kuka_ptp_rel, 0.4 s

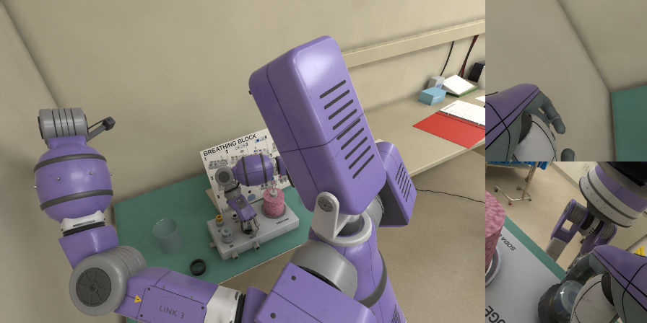R joints 66 39 -69 83 97 -104 -118, 368 -181 78, 1 0 -100, -95 32 -1, 54, tips 15 14 124, 24 83 125, 6 83 125, -10 40 66. L joints 105 24 -46 66 51 -101 26, 599 176 485, 0 0 -100, -100 1 0, 12, tips 17 -28 106, 17 -66 108, 6 -43 74, -10 -41 66. Torso joints 530. Base. Camera -41 357 910, 48 -63 -61, -82 -56 -7

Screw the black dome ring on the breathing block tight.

R: PTP_REL {A1 -3.36, A2 4.16, A3 4.04, A4 2.86, A5 2.22, A6 7.41, A7 12.85}
R: GRIP(36.7)
R: SET_thumb({thumb_x 0.7, thumb_y 8.6, thumb_z -0.9})
R: SET_index({index_x -1.1, index_y -7.4, index_z 0.0})
R: SET_middle({middle_x 0.1, middle_y -7.4, middle_z -0.9})
R: SET_ring({ring_x -0.1, ring_y 0.0, ring_z -3.9})
L: PTP_REL {A1 0.03, A2 -0.10, A3 -0.04, A4 -0.07, A5 -0.04, A6 0.00, A7 0.03}
